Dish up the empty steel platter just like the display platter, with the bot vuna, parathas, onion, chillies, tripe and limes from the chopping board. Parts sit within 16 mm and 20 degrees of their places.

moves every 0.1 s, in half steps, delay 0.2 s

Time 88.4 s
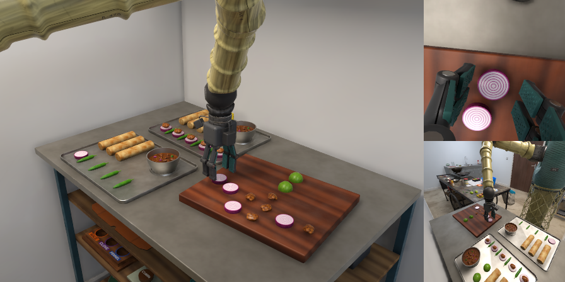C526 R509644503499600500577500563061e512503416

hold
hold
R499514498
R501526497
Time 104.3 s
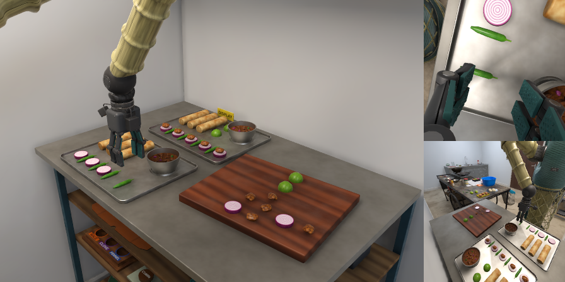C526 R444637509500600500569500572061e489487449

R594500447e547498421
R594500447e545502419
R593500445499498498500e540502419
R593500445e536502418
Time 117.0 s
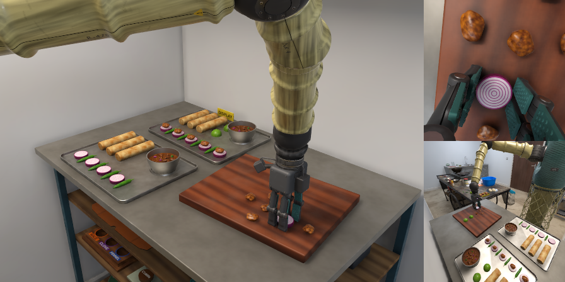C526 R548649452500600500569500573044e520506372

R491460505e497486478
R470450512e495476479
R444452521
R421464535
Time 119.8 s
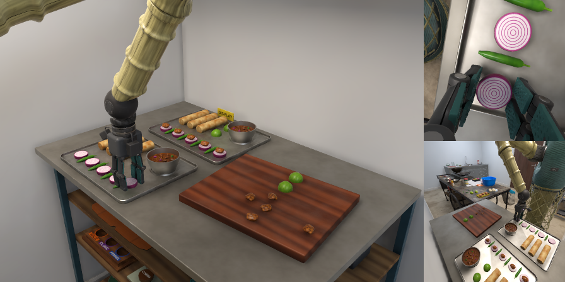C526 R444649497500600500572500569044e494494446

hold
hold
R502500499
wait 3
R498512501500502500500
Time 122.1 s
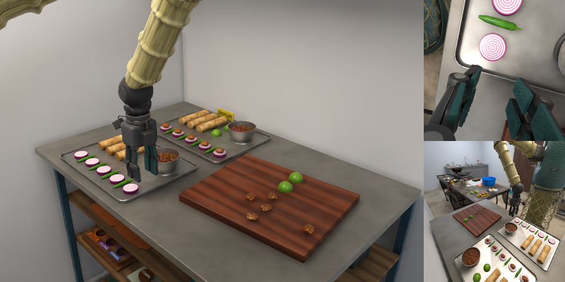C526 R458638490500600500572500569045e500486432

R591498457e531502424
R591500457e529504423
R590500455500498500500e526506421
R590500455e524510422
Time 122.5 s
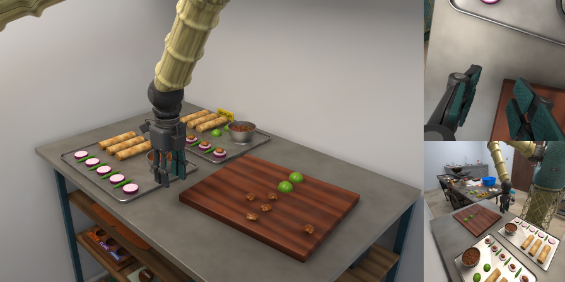C526 R478637481500600500571500570045e508486413

R591498457499498498500e521510425
R588500455e518514428
R588500455497498499500e516516429
R589500457e513518432
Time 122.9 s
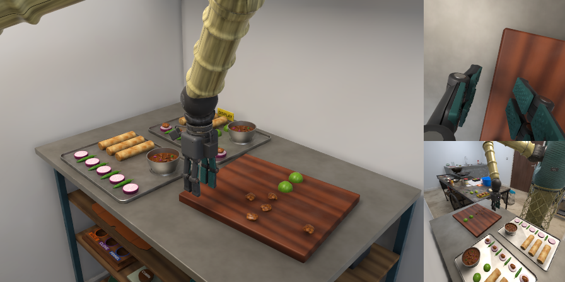C526 R499637470500600500570500571045e513488395

R588504455500498500500e510518437
R581506460e509520446
R569510468499498498500e507520459
R549516477
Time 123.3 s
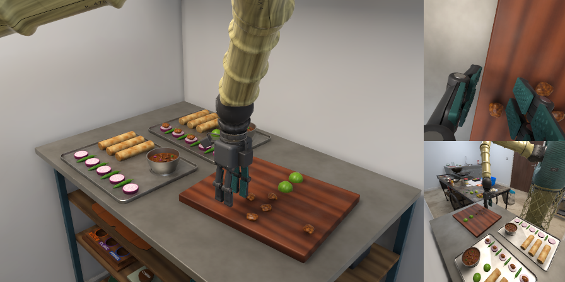C526 R518638460499600500569500572045e517492379

R531518485
R515510493
R501504497
hold
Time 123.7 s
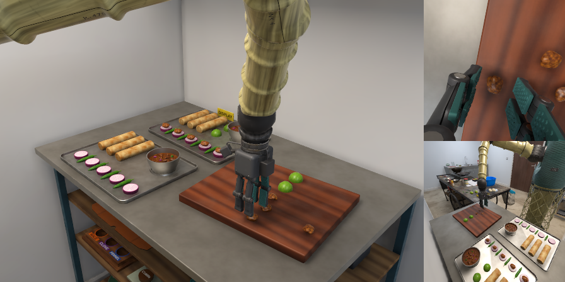C526 R528641456500600500569500573045e518496373

hold
hold
hold
R498498501
R497498503
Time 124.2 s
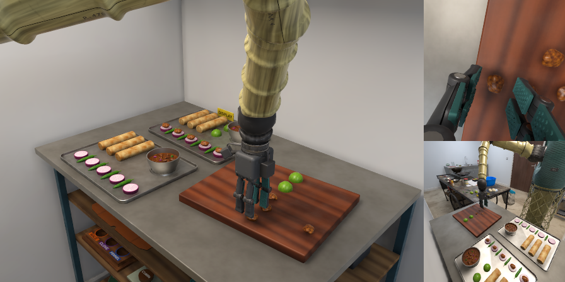C526 R528642455500600500569500573045e518496373

hold
R498498501
hold
hold
R500510500
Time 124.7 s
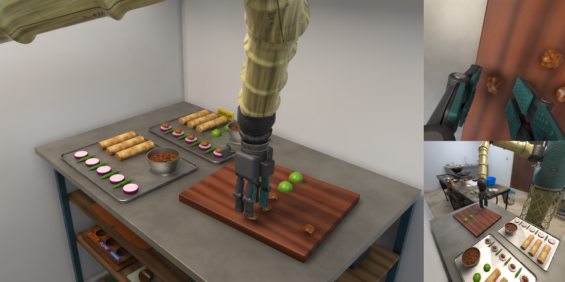C526 R528641456500600500569500573045e518496374

R502522499
R502528499
R501528502
R498522501e504518507
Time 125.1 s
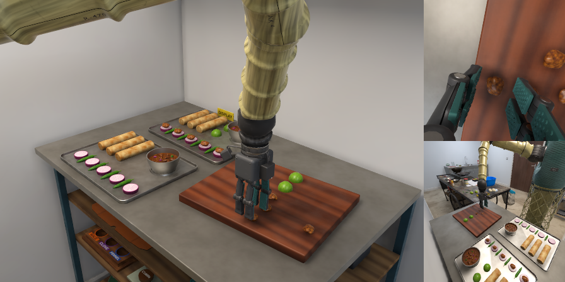C526 R528644455500600500569500573045e518497375

R498514501e503512503
R497506499
hold
hold
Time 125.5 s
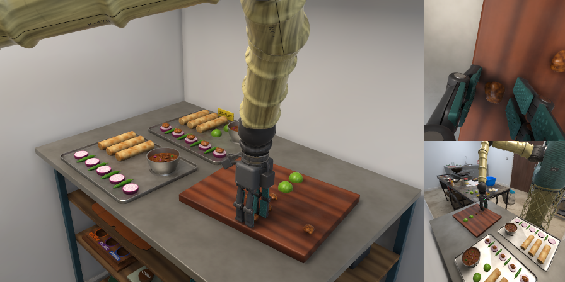C526 R529649456500600500569500573045e519500377

R500498500502500499479
R500500500
R498500501500500500500
hold
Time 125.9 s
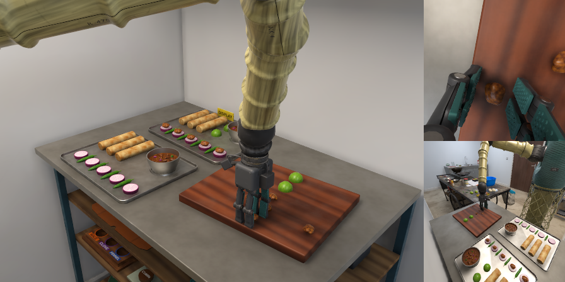C526 R529649456500600500569500573045e519500377

R498498501
R498482501
R495464504500500500497
R475452515
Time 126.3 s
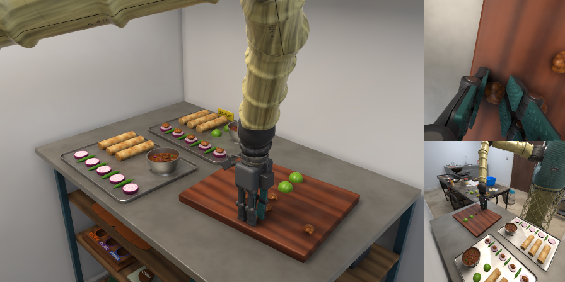C526 R528649456500600500569500573026e519500377

R455450530e492470507
R437460545e490472533
R421476554e488474559
R414488559e486478572
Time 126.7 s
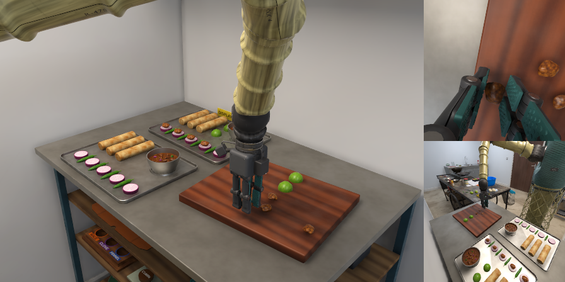C526 R524640459500600500569500573026e517494377

R412494559e485482579
R412498559e483486580
R412498559500498500500e479490583
R414500559e477492582
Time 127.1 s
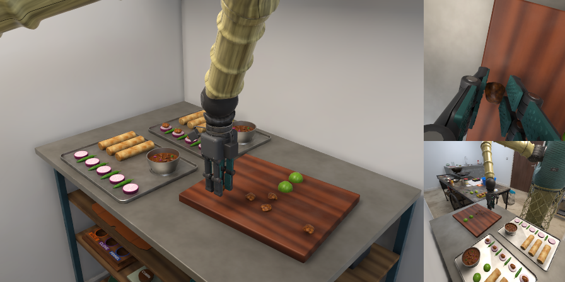C526 R506637471500600500569500573026e514489392

R415498560e474492580
R412498559e472494579
R412500557e468496580
R414500559e466498579
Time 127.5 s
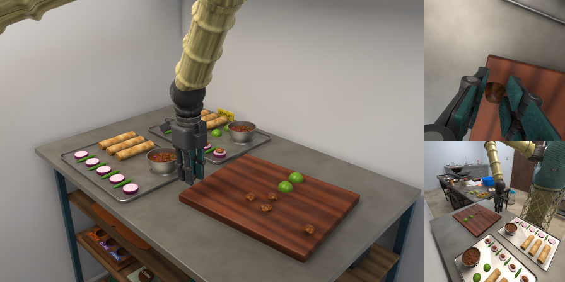C526 R487637485501600500568500573026e509487411

R415498560e463500578
R415498560e460502577
R414500559e458502575
R414500557501498502500e454504575
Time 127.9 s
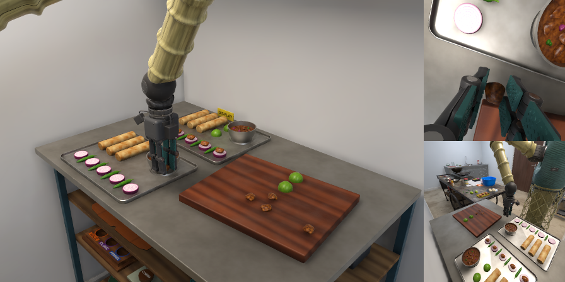C526 R468637498501600500568500573026e501486429

R414498559e452506571
R415498560e453508567
R414500559e449512568
R412500559e450512563
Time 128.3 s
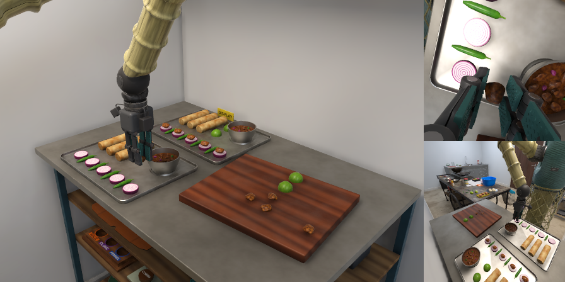C526 R448637511500600500568500574026e491487446

R415498560e445512563
R414500559502498499500e445514561
R414500559e443516557
R414500559e441518556
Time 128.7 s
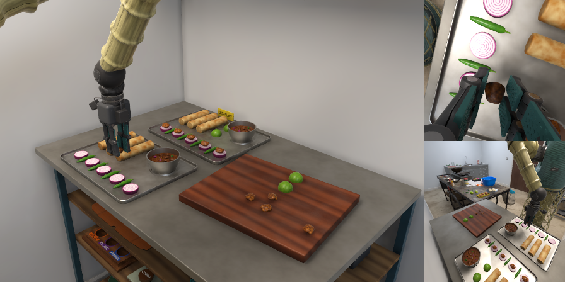C526 R430637524500600500568500574026e479489461

R414502557e440520554
R414506559e439524552
R418512557e439530550
R426524550e442538547
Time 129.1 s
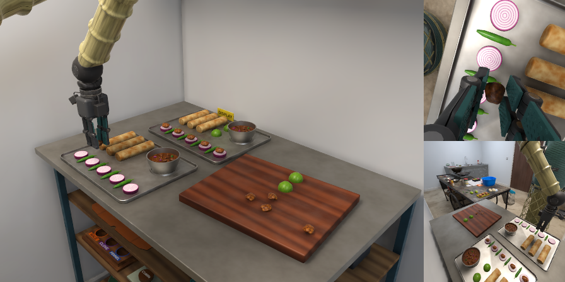C526 R410637537500600500567500574026e466494474

R442532541e452542539
R462538525
R483536512
R495522504
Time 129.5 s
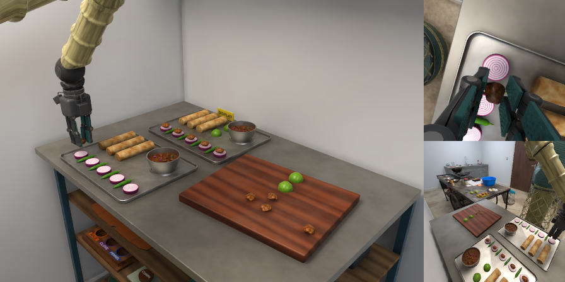C526 R394642548500600500567500574026e454502484

hold
hold
hold
hold
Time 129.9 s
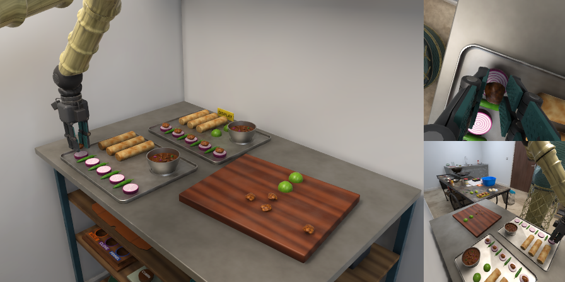C526 R392647550500600500567500574026e451506486

hold
R501500497
hold
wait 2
R500514500
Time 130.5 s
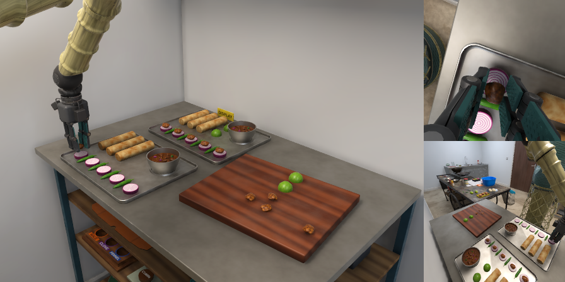C526 R392647550500600500567500574026e451505486

R501526502
R501526502
R500518500500500500511
R500508500
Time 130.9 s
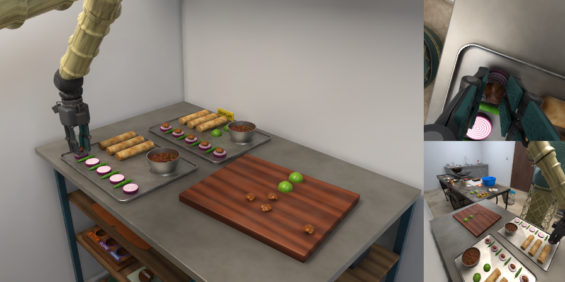C526 R392650550500600500567500574026e450507487

R500502500
hold
R499496498
R499480498e507492496
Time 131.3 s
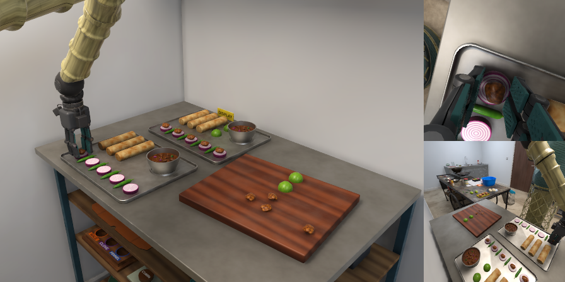C526 R392652550500600500567500574037e450509488

R502460499500500500508
R520446489
R538442475
R562452460e557454455
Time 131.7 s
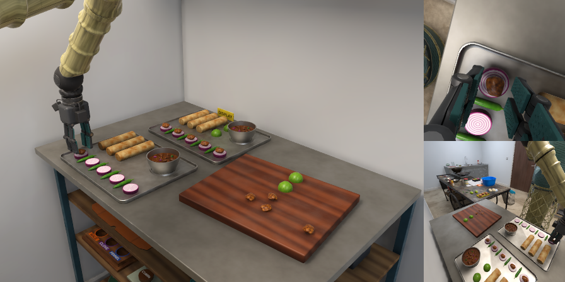C526 R393646550500600500567500574045e451506486

R582470449e569464447
R593486443e570474445
R592494441e567478443
R590498442e565484442
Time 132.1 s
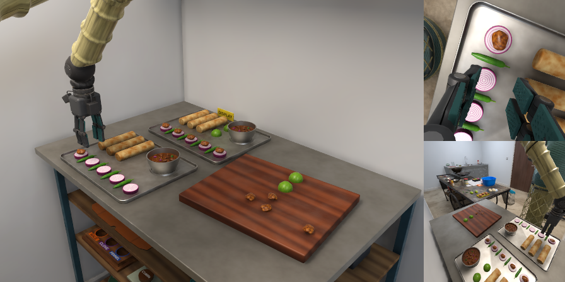C526 R408637540500600501567499574045e462496477

R592498441e560484442
R592500441e558486440
R592500441e559490436
R590500442e556492435
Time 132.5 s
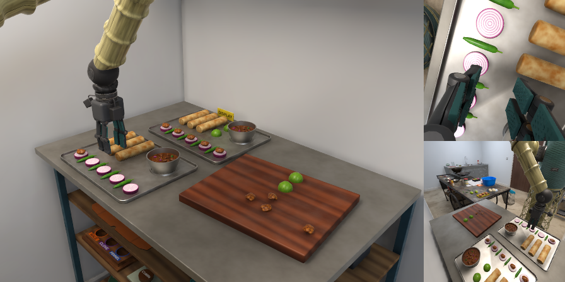C526 R428637527500600501567500574045e477491464

R590498442e555492431
R593500443e554494429
R591500444e550494428
R591500444e548496425
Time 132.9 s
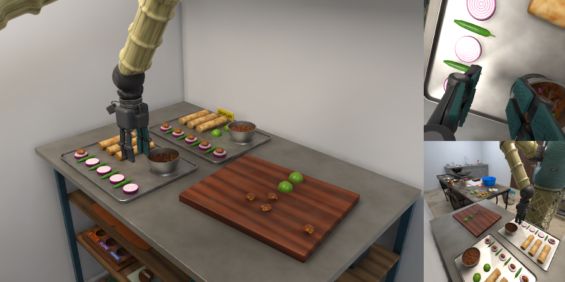C526 R449637514500600501567500574045e490489449

R590500442497502499500e546500423
R590498442e541498423
R592500441e540500419
R590500442500500500500e538504418
